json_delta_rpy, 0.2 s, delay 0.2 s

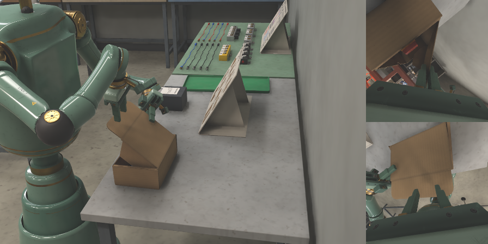R 354 -41 234, -12 24 -96, -3 -97 -24, 40. L 404 96 143, 31 -92 -23, 62 2 78, 7. Base. Camera 886 -1152 805, -25 86 -45, 97 26 -4

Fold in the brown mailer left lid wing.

{"right": {"position": {"x": -11.8, "y": 14.6, "z": -17.3}, "rotation": {"roll": -3.4, "pitch": -4.3, "yaw": 0.1}}, "left": {"grip": 0.05}}
